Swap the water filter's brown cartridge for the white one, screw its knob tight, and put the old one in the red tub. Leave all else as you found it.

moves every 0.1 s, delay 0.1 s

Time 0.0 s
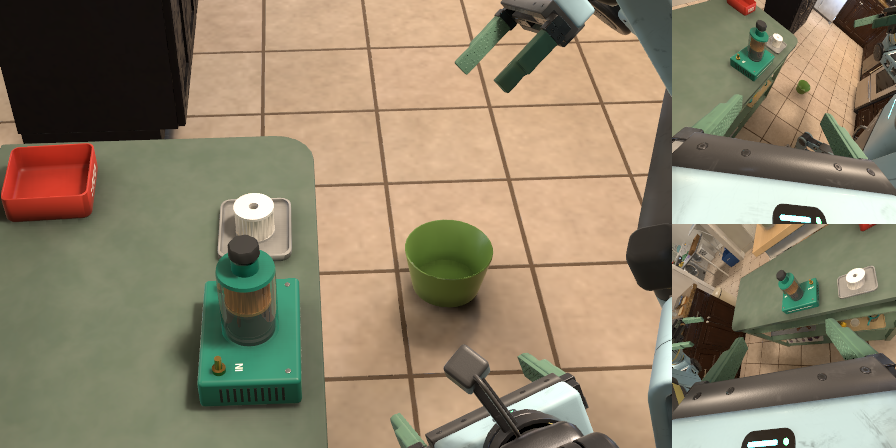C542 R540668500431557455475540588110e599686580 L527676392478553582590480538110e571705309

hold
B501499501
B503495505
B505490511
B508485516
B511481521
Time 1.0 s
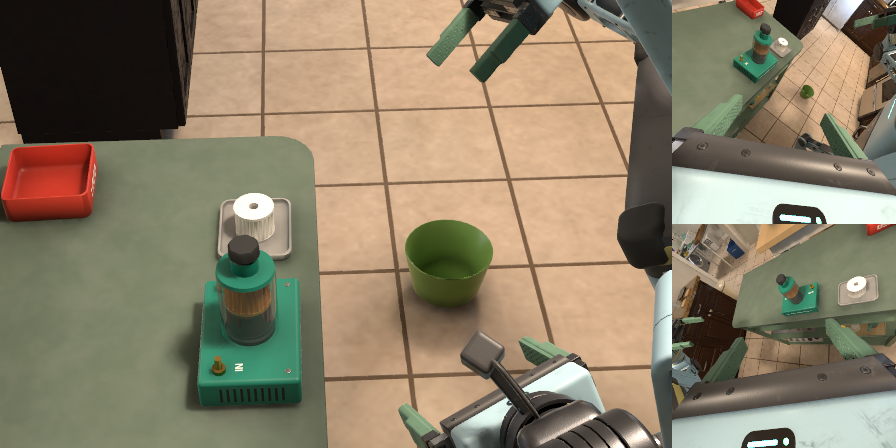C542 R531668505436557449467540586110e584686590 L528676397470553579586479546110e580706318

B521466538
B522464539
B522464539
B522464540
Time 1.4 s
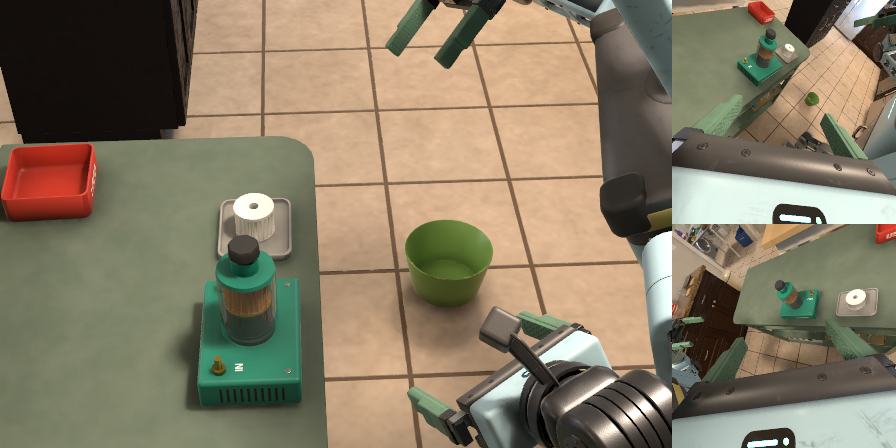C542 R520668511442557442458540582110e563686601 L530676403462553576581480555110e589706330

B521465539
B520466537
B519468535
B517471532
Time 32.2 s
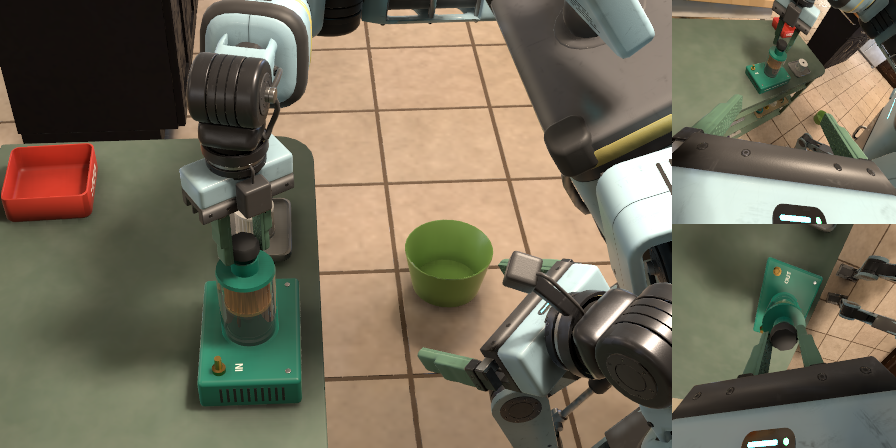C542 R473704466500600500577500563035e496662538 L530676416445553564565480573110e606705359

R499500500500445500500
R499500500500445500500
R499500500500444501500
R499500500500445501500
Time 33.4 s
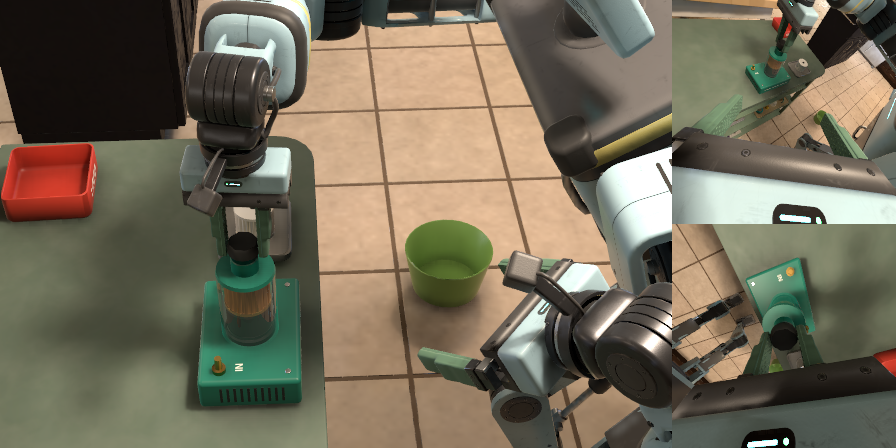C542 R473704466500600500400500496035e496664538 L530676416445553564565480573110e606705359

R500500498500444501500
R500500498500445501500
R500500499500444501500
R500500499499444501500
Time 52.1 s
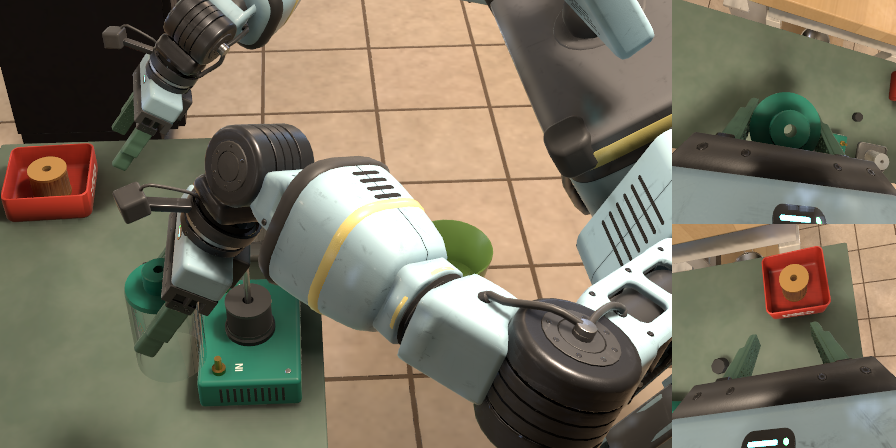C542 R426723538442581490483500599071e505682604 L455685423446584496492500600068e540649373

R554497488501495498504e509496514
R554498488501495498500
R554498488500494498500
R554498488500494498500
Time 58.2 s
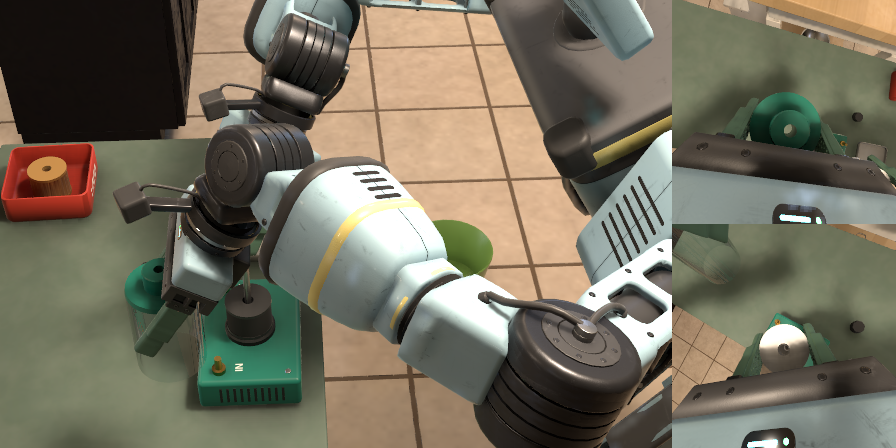C542 R469697463459583463432500574053e493667559 L455685423446584496492500600068e540649373

R501519500
R500523500
R500529500
R500533500
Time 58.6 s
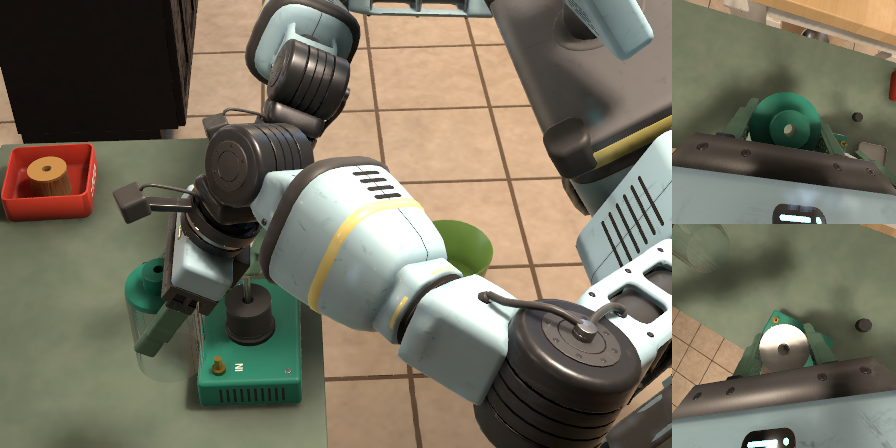C542 R470705463459583463432500573053e492671560 L455685423446584496492500600068e540649373

R500526500
R500518500
R500513500
R500510501
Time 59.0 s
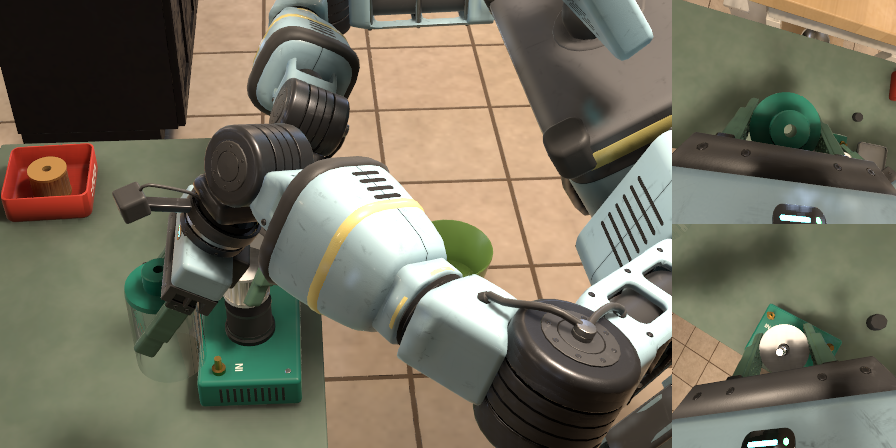C542 R469717463459583463432500573053e492678560 L455685423446584496492500600068e540649373

R500506501
hold
hold
hold
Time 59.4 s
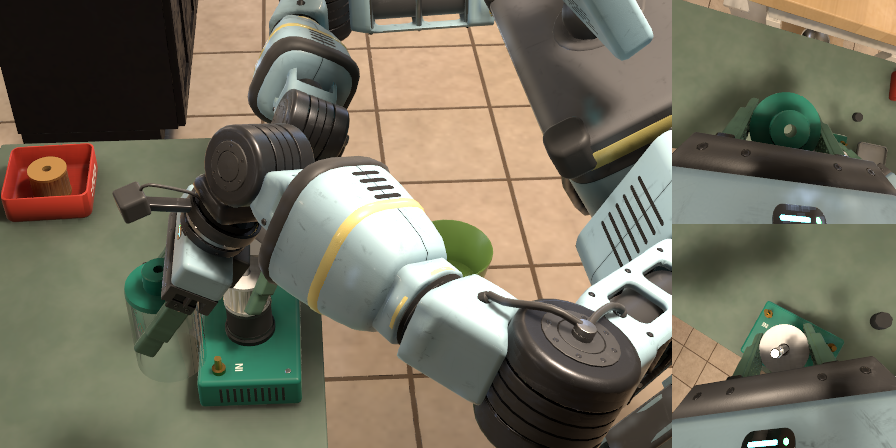C542 R469720463459583463432500573053e492680560 L455685423446584496492500600068e540649373

R500499500500500500519
hold
hold
hold
R502498501
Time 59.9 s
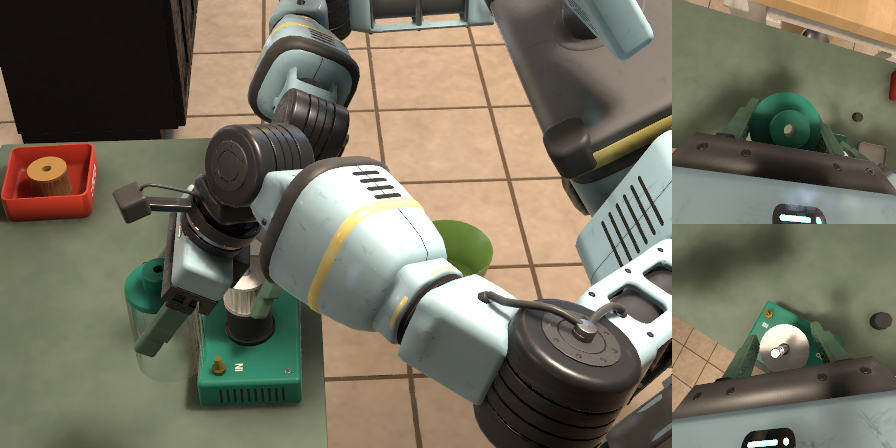C542 R469719463459583463432500574072e492680560 L455685423446584496492500600068e540649373

R504493503
R508483508e500487506
R513471513
R515466517
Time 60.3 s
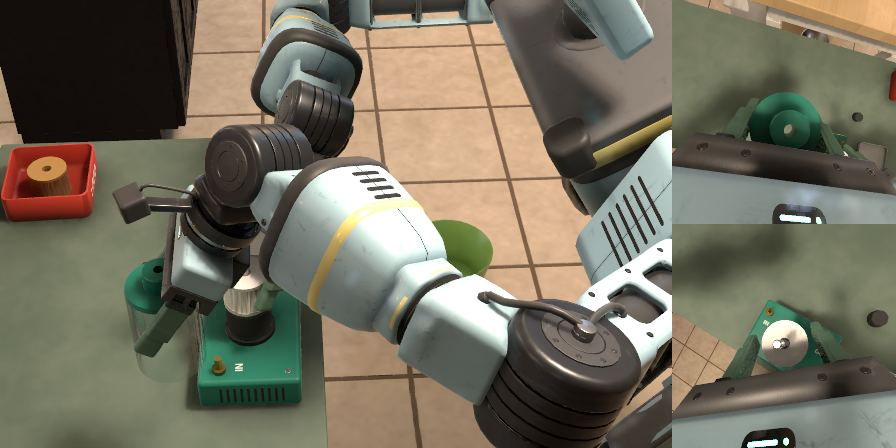C542 R471716465459583463432500574072e492677562 L454685423446584496492500600068e540649373

R511469519
R501479519502498499500
R489495520505493497500
R480508520508489496497 L501499503
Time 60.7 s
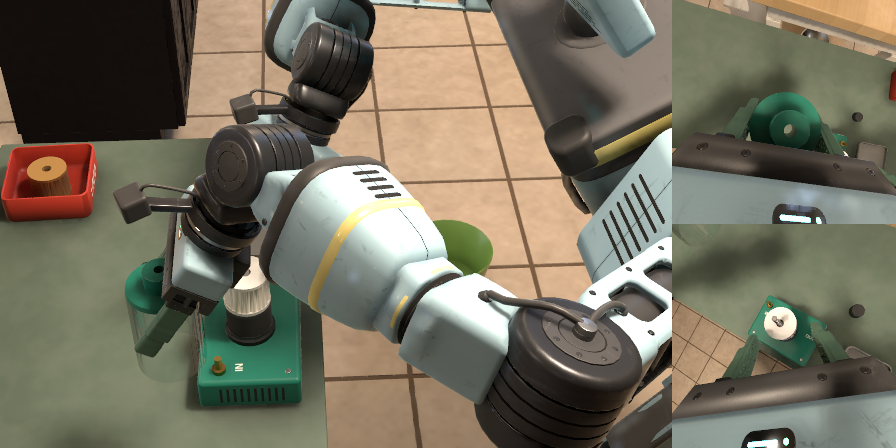C542 R476703472460584463431499573072e493670569 L455685423446584496492500600068e540648373

R474517518510487496500 L502499508500502500500
R472521517510486496500 L505498518500504500500
R471521517510485496500 L509497529500507500500
R471521517510485496497 L512495539500510500500e492495509
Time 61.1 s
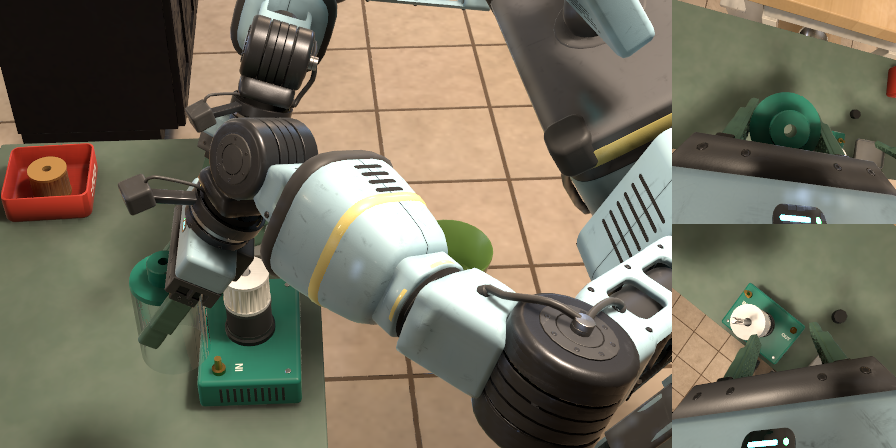C542 R465709481472591468419495558069e493672573 L456685427446584497495500600068e539648374

R471521518510485496500 L515494546501511500500e489496512
R471521518511485496500 L515495548501512500500e488494514
R471521517511485496500 L515495549500513500500e487492517
R471521517510485496496 L515498547500511500500e487493517
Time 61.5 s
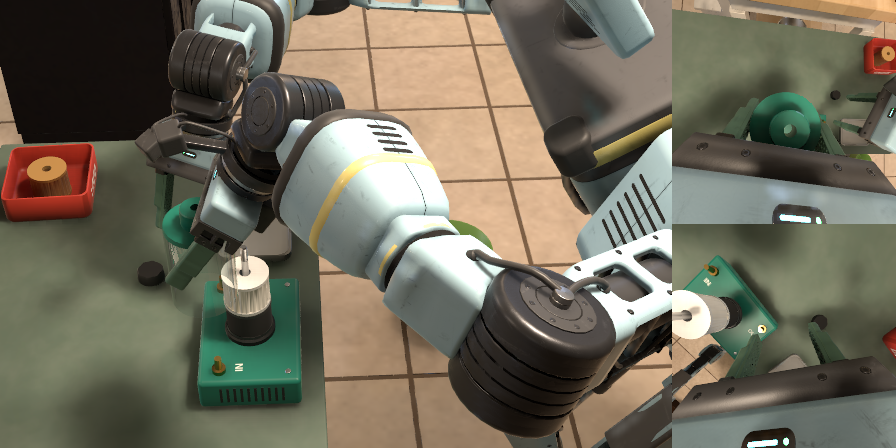C542 R453719489485597478407494537066e493674570 L462682446446584506511500599068e535645379

R472523518510485496500 L514504543500509500500e486496518
R475523516510486497500 L511512533501506500500
R480527513510487497500 L507521520501503500500
R486524508508489497500 L503526509
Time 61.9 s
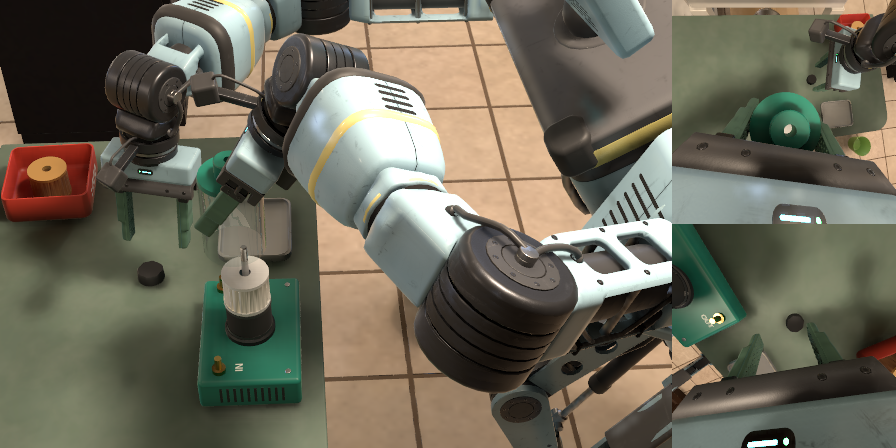C542 R441728497496599491401497515062e492677561 L468684464447584513525500597068e529643387

R494518504506492498500 L501525502
R498511502503495500497 L501524500e495513499
R500505500501498501497 L501522500
R500501500 L501522500
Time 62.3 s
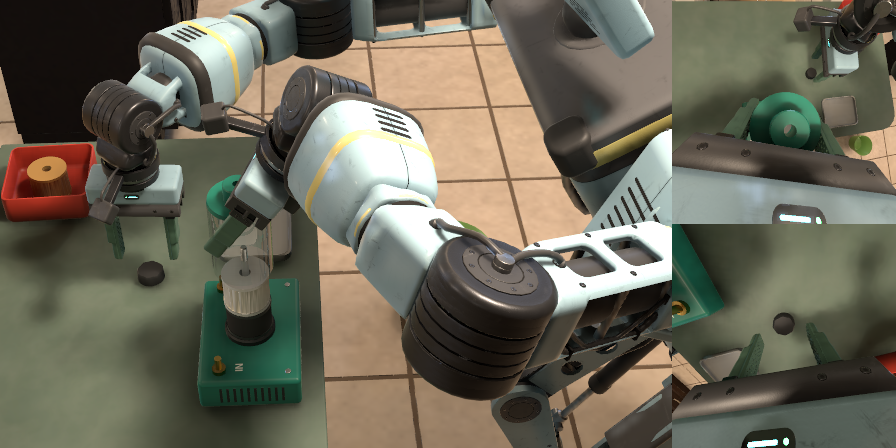C542 R437737499500600499400500502059e493679553 L468695466447584514525500597068e527647388

L501523500
L500522500
L500518500
L501510500
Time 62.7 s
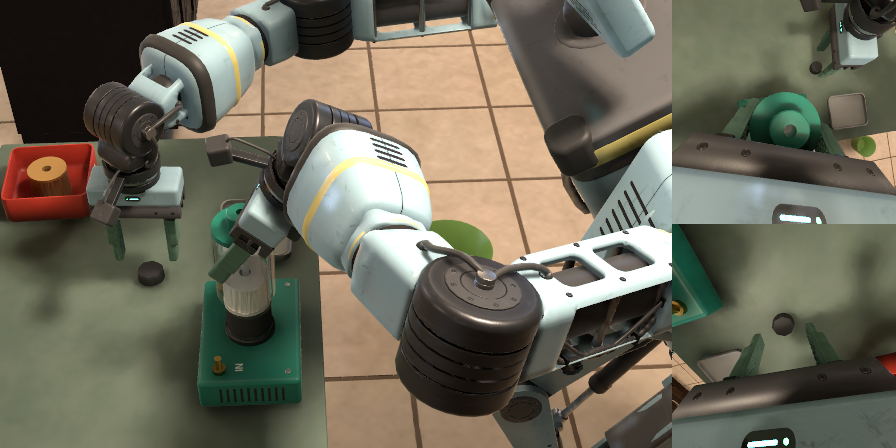C542 R437737499500600500400500502059e493679553 L468705466447584514525500597068e525651387

L501504500
hold
hold
R500506500500500500496 L500503500
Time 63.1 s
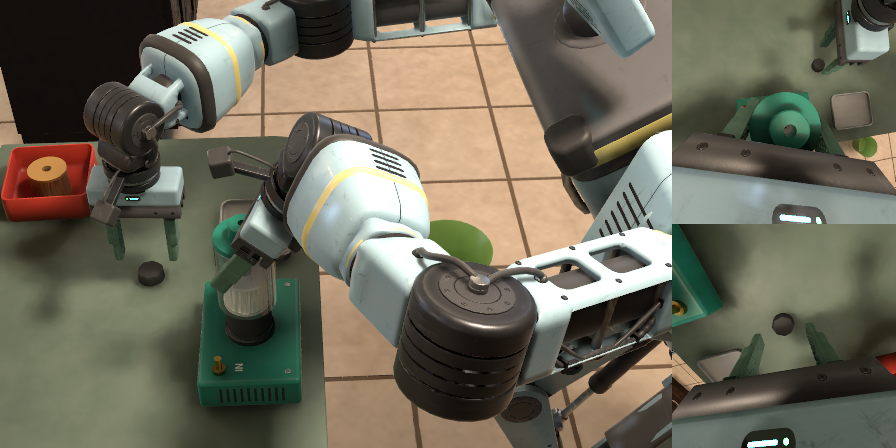C542 R437737499499600500400499502059e493679553 L468708466447584514525500597068e525653387

R500512499500500500490 L500507500e498507500
R501517499 L500510500
R500519499 L500511500
R500517500 L501514500
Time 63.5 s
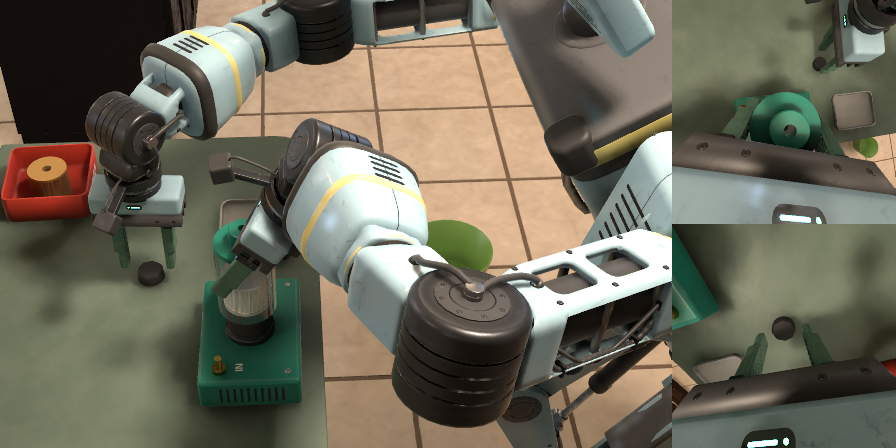C542 R438741499500600500400500502049e493682552 L468711466447584514525500597068e524655387

R500513500 L501516500
L500515500500500499500
R500502500500500500497 L500513500
L500509500
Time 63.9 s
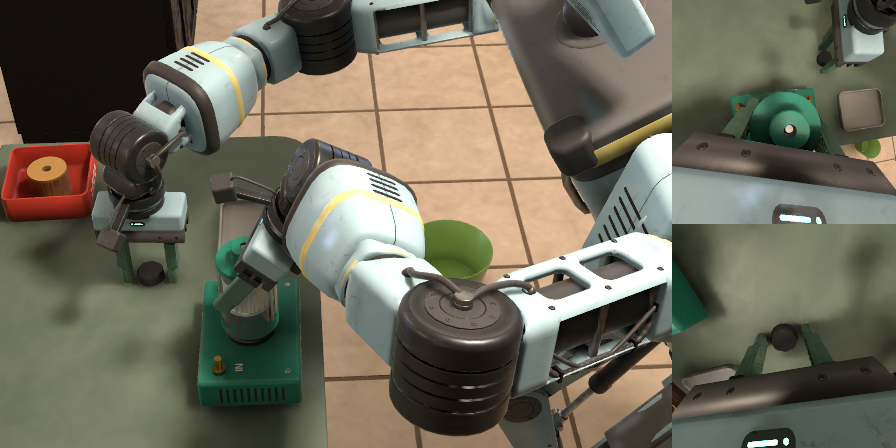C542 R438747499500600500400500502049e494685552 L468717466447584514525500597068e523658388

L501507501e499509498
L501504500e499506500
hold
L500500501
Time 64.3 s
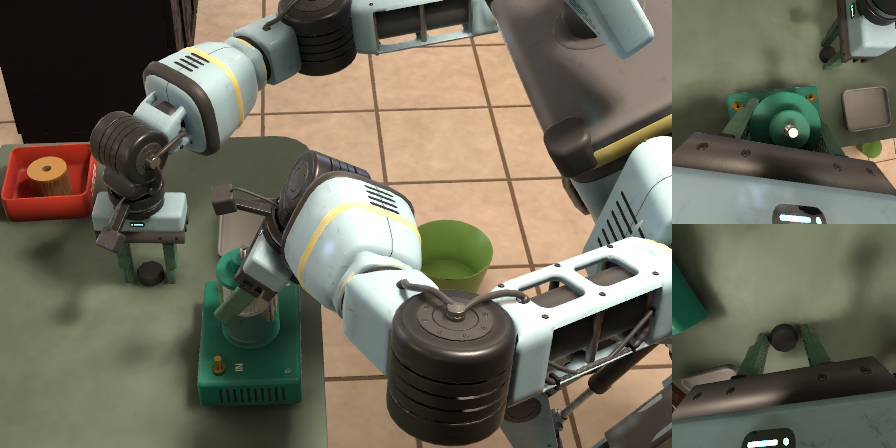C542 R438747499500600500400500502046e493685552 L468721466448584514525500597068e523660388

R501501500500500500483
hold
R500500500
hold
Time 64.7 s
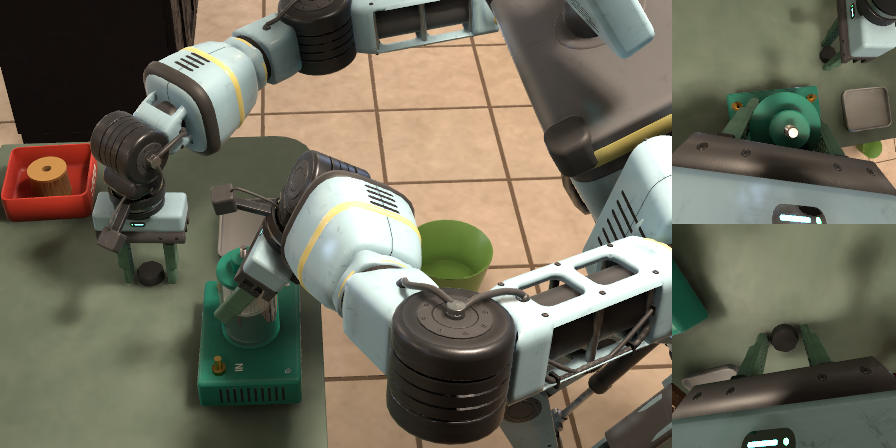C542 R438747499499600500400499502046e493685552 L468721466448584514525500597068e523660388

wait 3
R500500500500500500492
hold
hold
R500493500 L500500500500500500520
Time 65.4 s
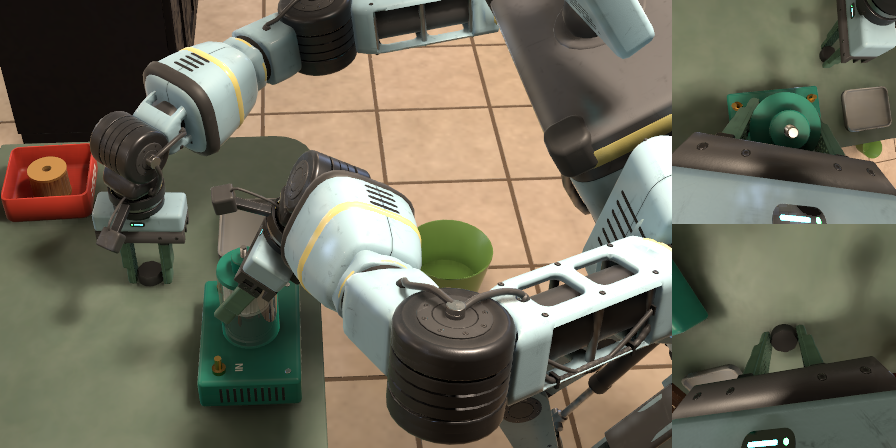C542 R438747499500600500400500502035e493685552 L468721466448584514525500597068e523660388

R500485500 L501499500
R502472498 L503495499
R504463496500499499500 L507488498
R505466495500493500500 L514477496
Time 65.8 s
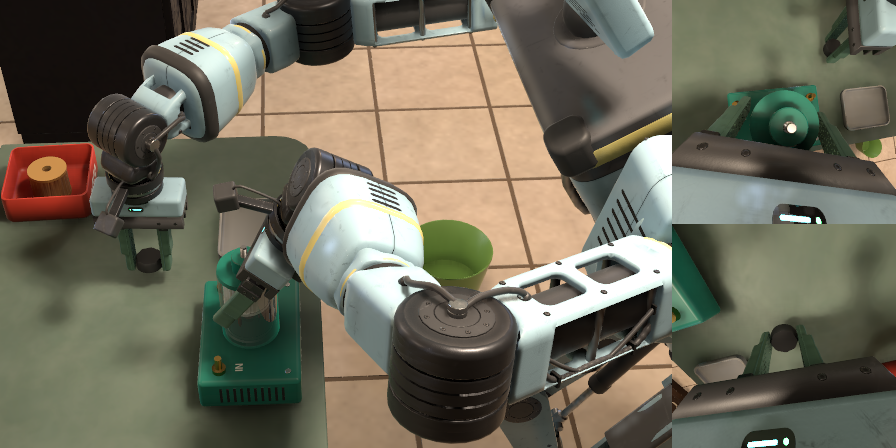C542 R438738498499600500400499502035e493681553 L469719466448584514525500597088e523659387

R507475493500487500500 L520468494
R508481493501483500500 L521462491e517482486
R508483492500481500500 L518460486
R509485491500481500500 L506466476500497500500
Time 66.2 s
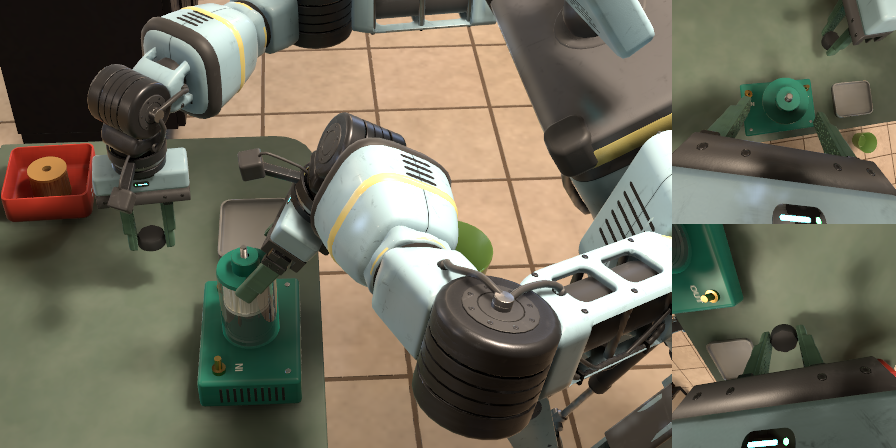C542 R441727495499600500402499481035e493675552 L478705463447584514525500597088e529652383

R509485491500482500500 L493473468500493501504
R509486490500482499500 L481481461500490501500e517499485
R509487490500481499500 L473486456499489501500e514504486
R509487490500481500500 L470489454499489501500e512503489
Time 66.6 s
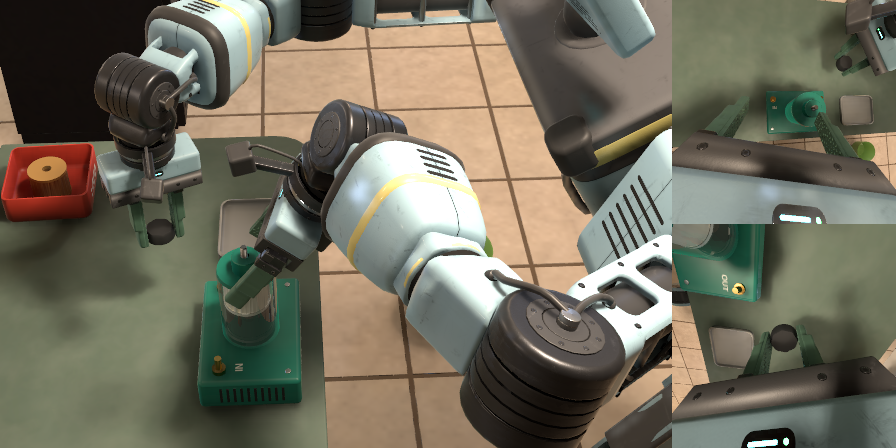C542 R445721491500600500411500455035e493672551 L474694448445583508515500599092e538648376

R510486490500481500500 L471489454500489501505e510503491
R510486490500482500500 L471488454500488501500e508502493
R510487490500482500500 L471489455500488501500e505501496
R509487490500481500500 L473489458499490501500e503502497
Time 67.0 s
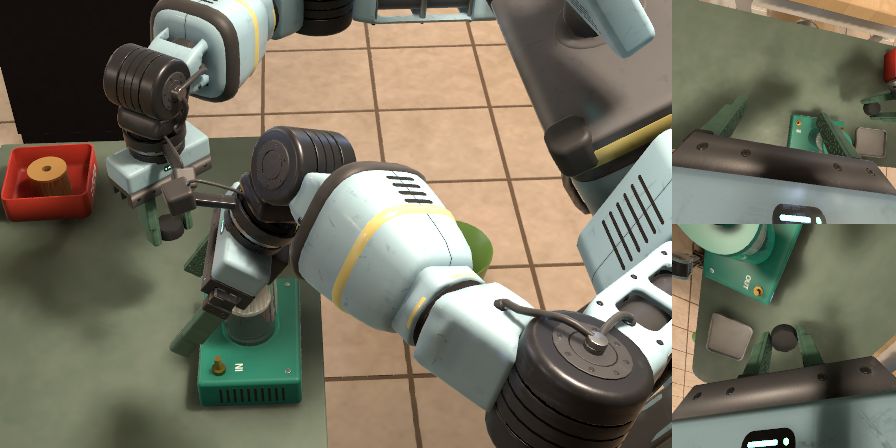C542 R449715486500600500427500431035e493669549 L461689428444583499498500600097e542650371

R509486490500481500500 L477490463499491502500
R510486490500482500500 L483493474499493501500
R510486491500482500500 L490496484500496501503
R510486491500481500500 L495498493500498501500
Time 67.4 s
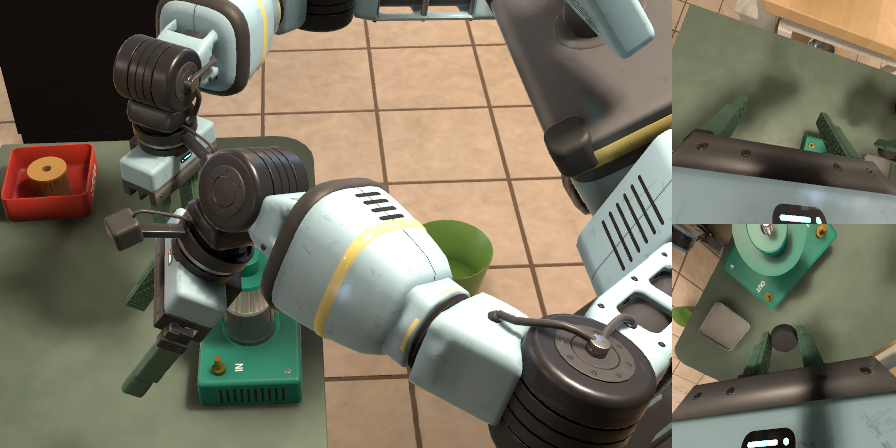C542 R453709482500600500450500414035e494666547 L452685414444582492486500599097e542650371

R510488489500481500500 L499499498
R511488489500482500500
R511488489500482500500
R511489489500481501500 L500500500
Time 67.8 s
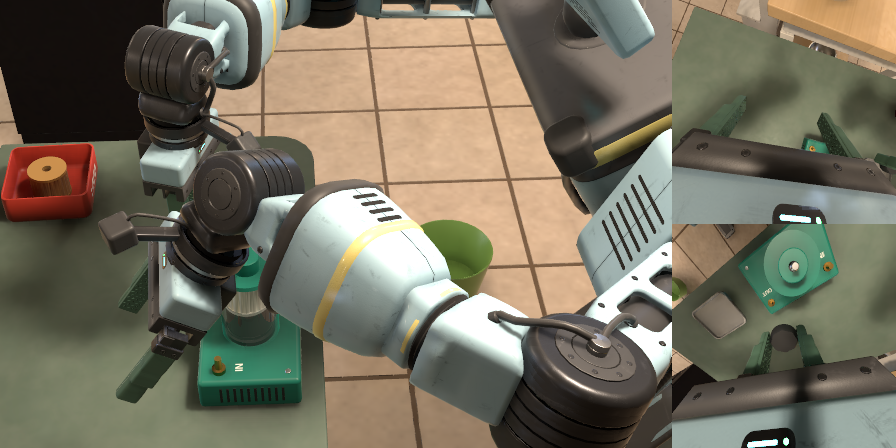C542 R458703477500600500476500403035e495663544 L451685413443582491485500599100e543650371

R512490488500483500500
R516489484500490500500
R519490480
R518495481
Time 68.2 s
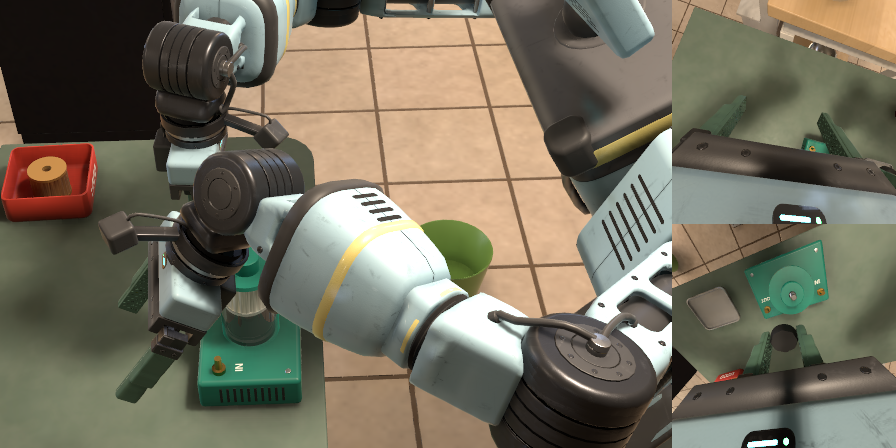C542 R464699471499600499496499400035e496660540 L451685413443582491485500599100e543650371

R512499487500500500500
R506501494
hold
hold
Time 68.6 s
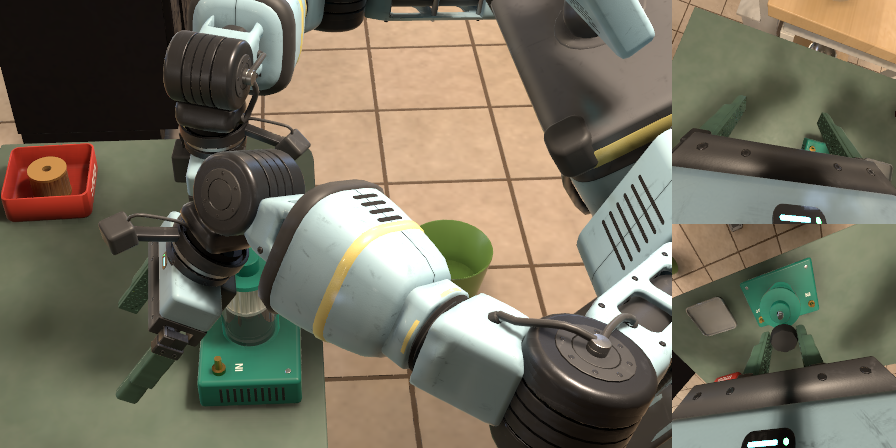C542 R468698466499600500496500400035e497659536 L451685413443582491485500599100e543650371

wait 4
R501500500
R503501500
R504502500
R504502500
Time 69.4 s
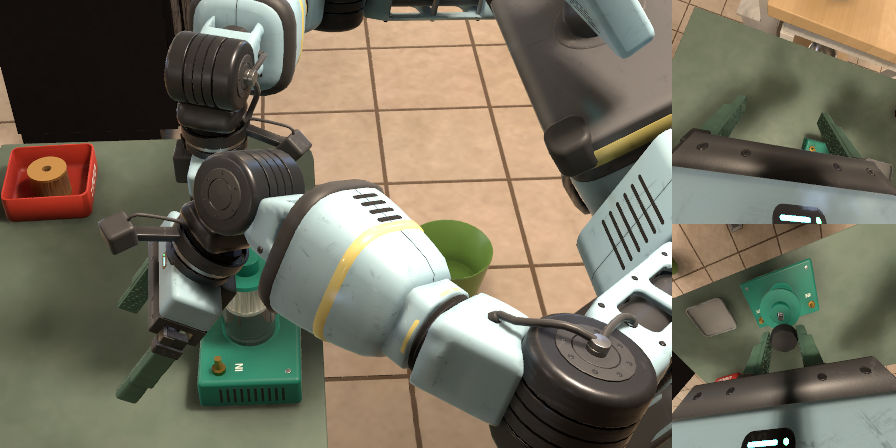C542 R469698466499600500496499400035e497659536 L451685413443582491485500599100e543650371

R504502500
R505502500
R505502500
R505502500
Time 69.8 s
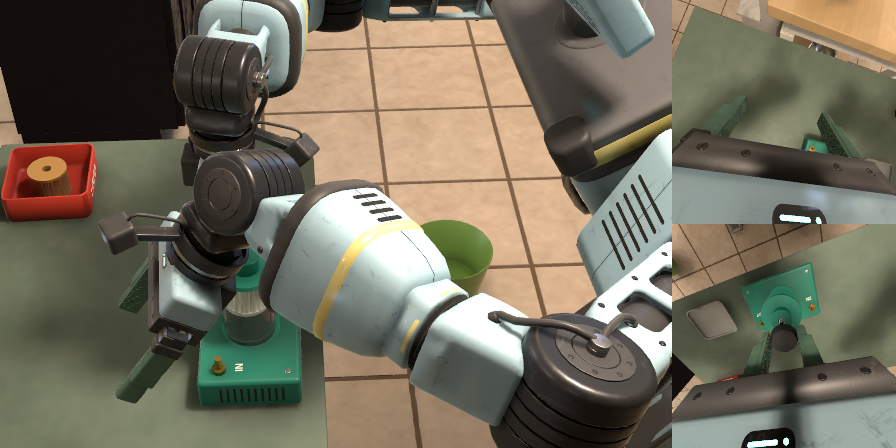C542 R471699466499600500496499400035e497660537 L451685413443582491485500599100e543650371

R505502500
R504503500
R503504500
R502504500
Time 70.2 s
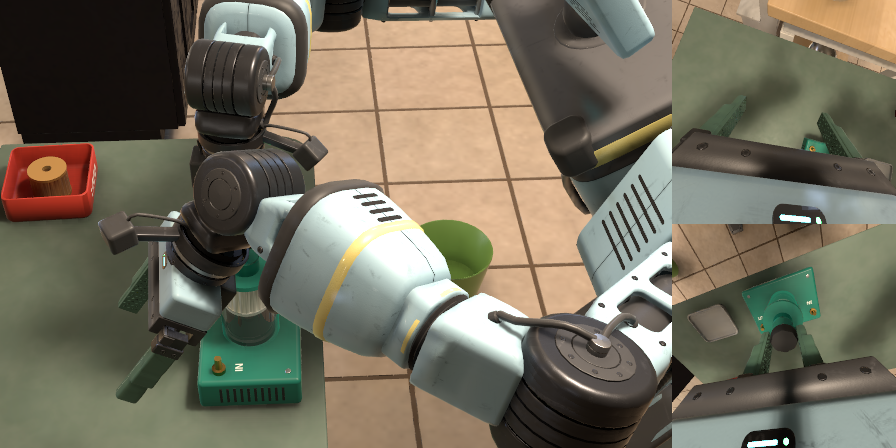C542 R473700466499600499496499400035e496661538 L451685413443582491485500599100e543650371

R501504500
R500505500
R500505500
R500505500
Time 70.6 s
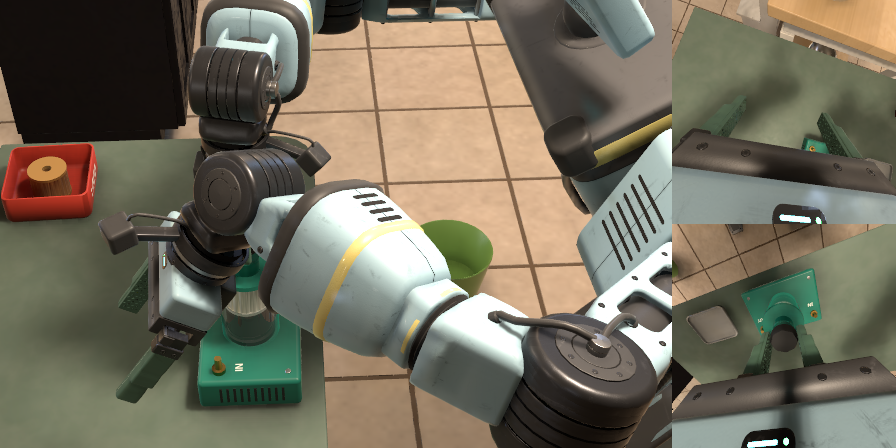C542 R473702466499600500496500400035e496662538 L451685413443582491485500599100e543650371

R500504500
hold
hold
R500501500500502500500
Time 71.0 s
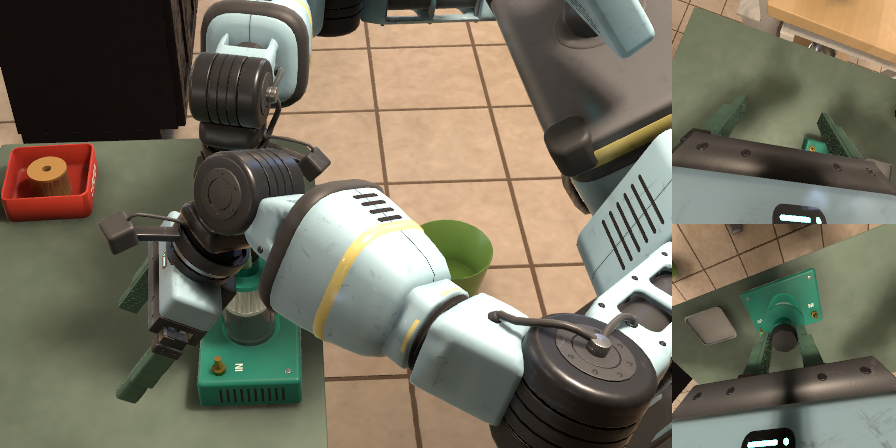C542 R473704466499600500496500400035e496663539 L451685413443582491485500599100e543650371

R500501500500507500500
R500501500500526500500
R500501500500545500500
R500501500500554500500
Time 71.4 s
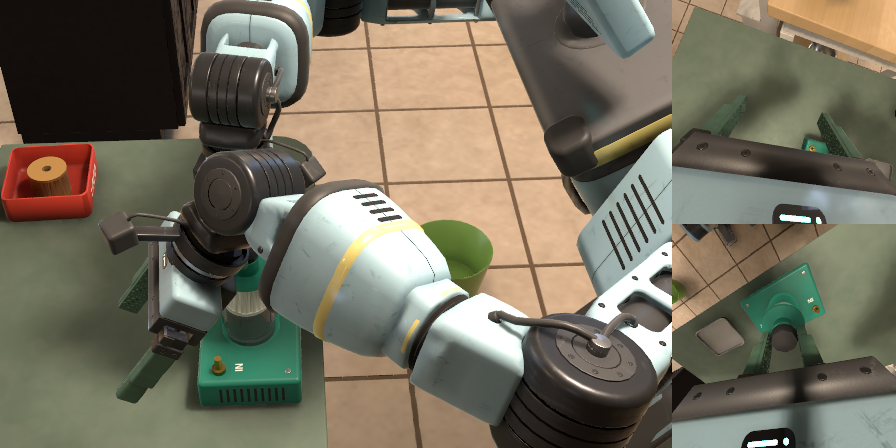C542 R473704466499600500469499405035e496662539 L451685413443582491485500599100e543650371

R500501500500555500500
R500501500499555500500
R500501500499555500500
R500501500499556500500
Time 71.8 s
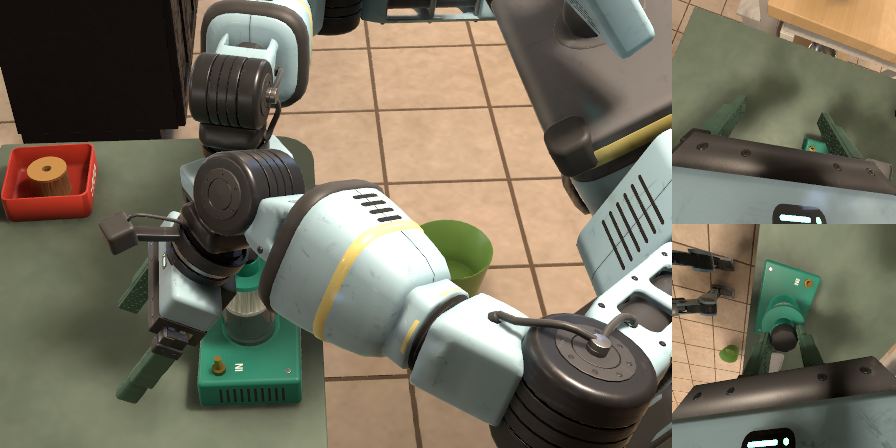C542 R473704466499600500409499459035e496662538 L451685413443582491485500599100e543650371

R500501500500555500500e500495501
R500501500500555500500
R501501500499555500500
R501501500499555500500
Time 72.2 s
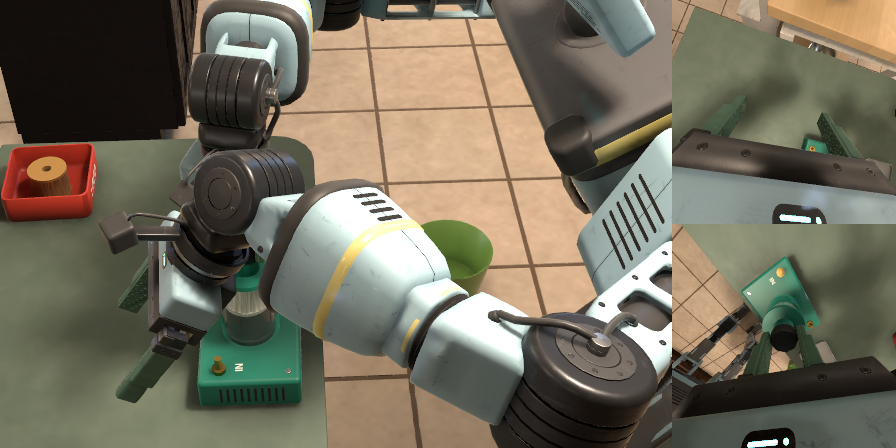C542 R473704466499600500408499540035e496660539 L451685413443582491485500599100e543650371

R501501500500555500500
R501502500500556499500
R501502500500556499500
R501502500500556500500
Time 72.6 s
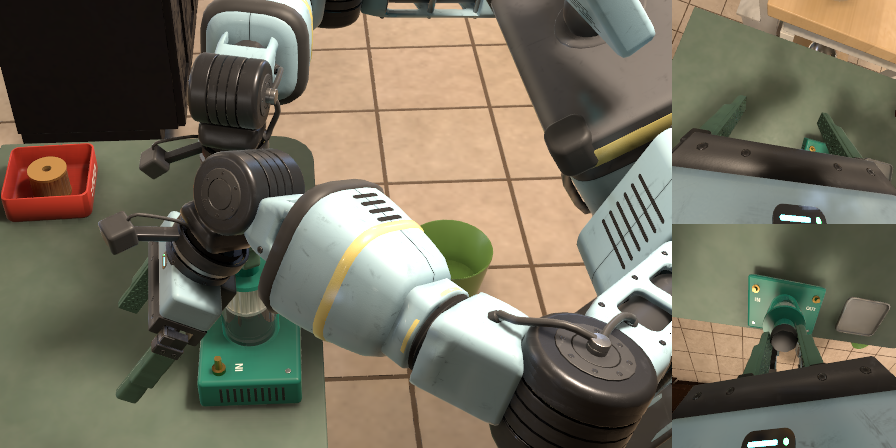C542 R473704466499600500468500595035e497659539 L451685413443582491485500599100e543650371

R501502500499555500500
R501502500499554499500
R501502500499555499500
R501502500500556500500
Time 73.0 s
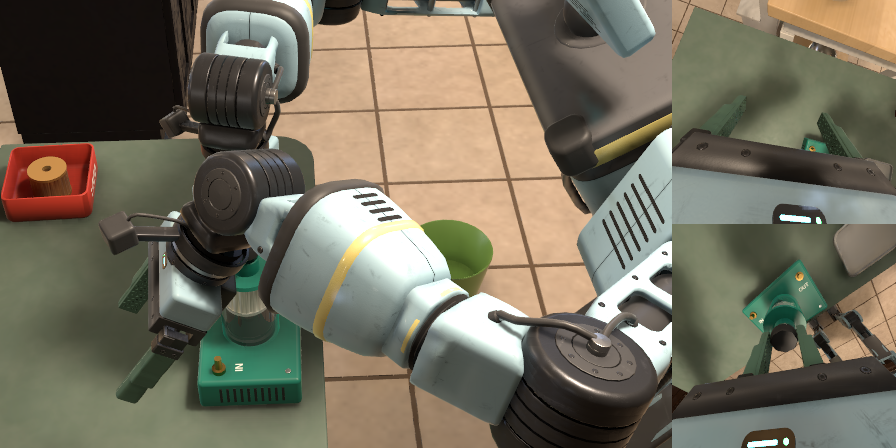C542 R473704466499600500548500588035e497658539 L451685413443582491485500599100e543650371

R501502499500556500500
R501502499499555500500e501494500
R501502499499551500500
R501502499499532500500
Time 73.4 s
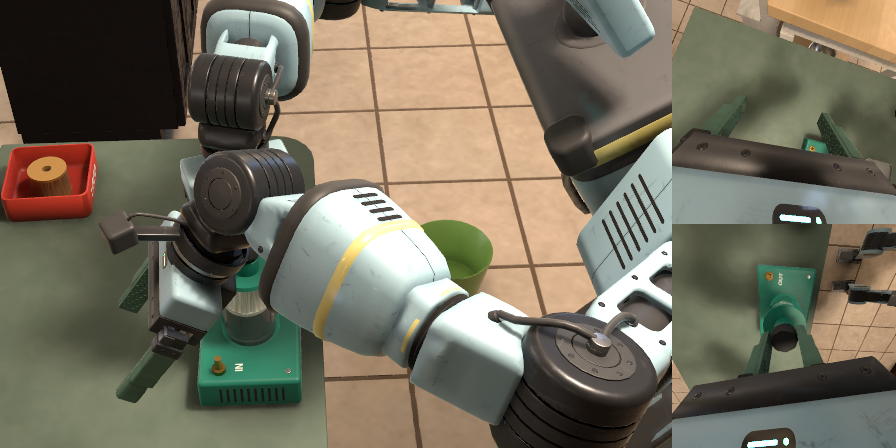C542 R473704466499600500597501523035e497656539 L451685413443582491485500599100e543650371

hold
R501502499500502500500
hold
hold
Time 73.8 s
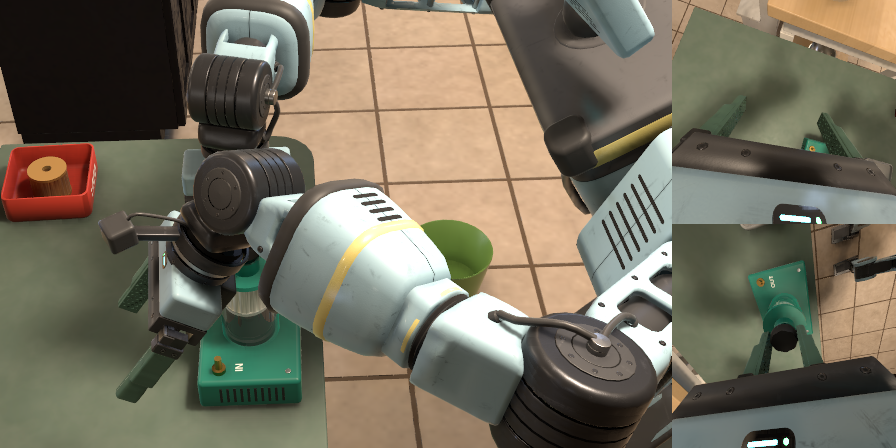C542 R473704466499600500600501504035e497655539 L451685413443582491485500599100e543650371

R500500500500500500500
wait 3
R500501499500479500510
R501502499500459500508
R501502499500450500500
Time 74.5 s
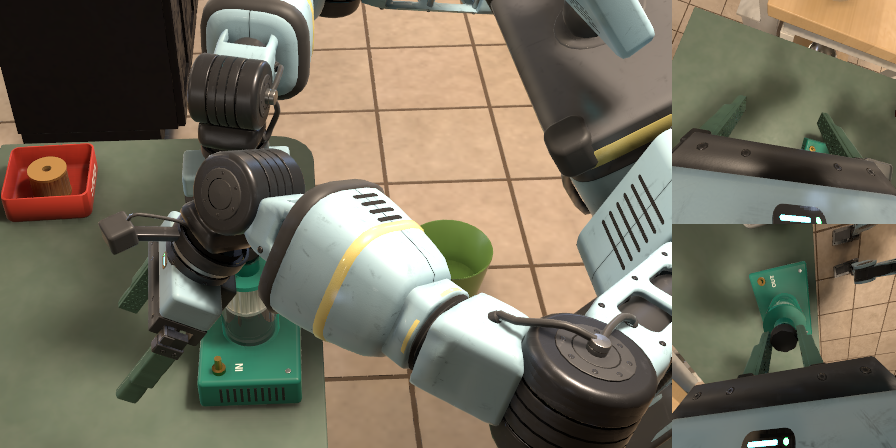C542 R473704466499600500599501515037e497655539 L451685413443582491485500599100e543650371

R500500500500447500500
R499500501500445500500
R500500500500444500500
R500500500500444500500
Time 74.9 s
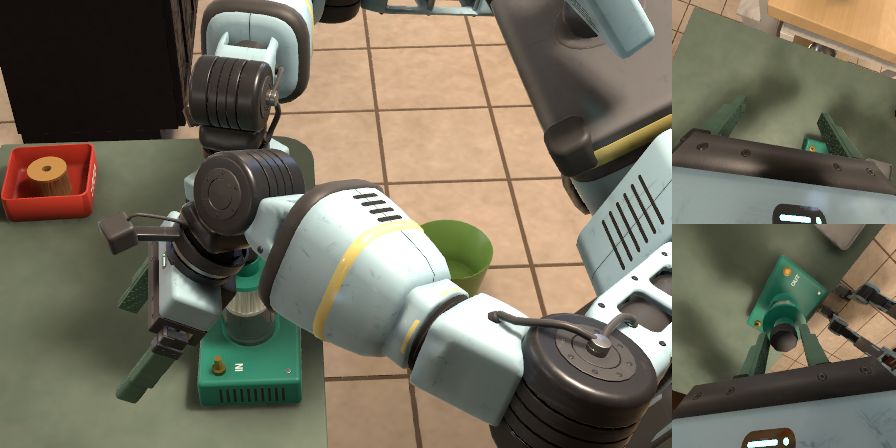C542 R473705466499600500559500581043e497658539 L451685413443582491485500599100e543650371

R500500500500445500500
R500500500500445501500
R500500500500445501500
R500500500501444500500
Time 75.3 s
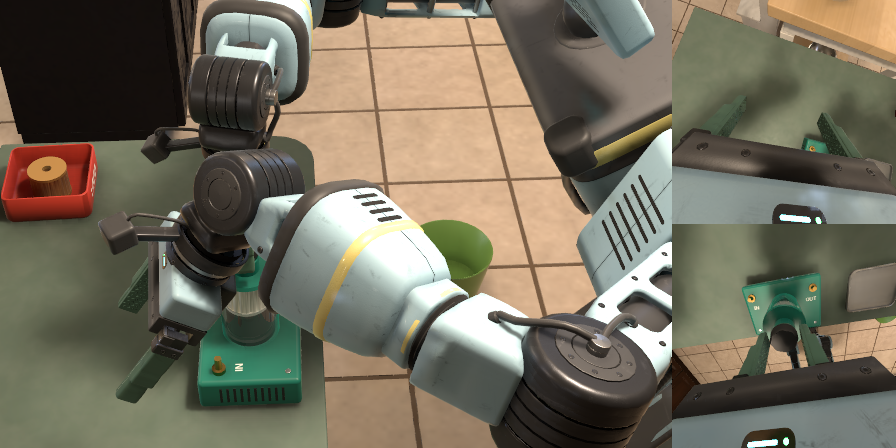C542 R473705466499600500479500598043e496659539 L451685413443582491485500599100e543650371

R500500500501445500500
R500500499500445500500
R500500500500445500500
R500500500500444500500
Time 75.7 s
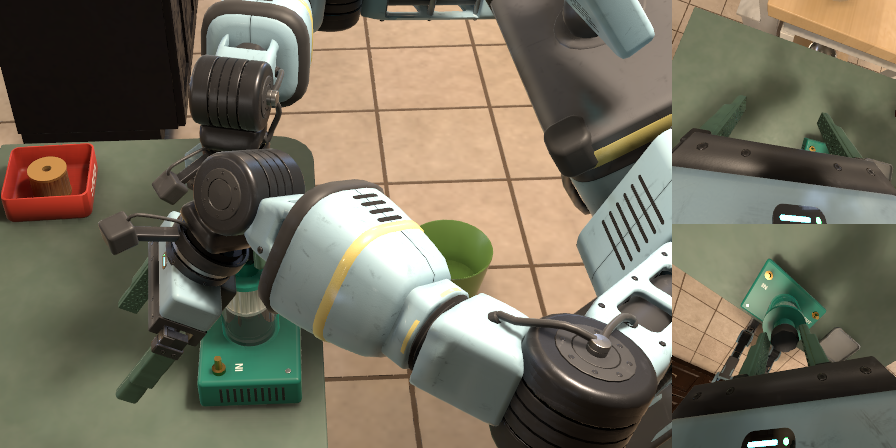C542 R473704466499600500419499559043e496661539 L451685413443582491485500599100e543650371

R500500500500444500500
R500500500500445500500
R500500500500445500500
R500500500500445500500
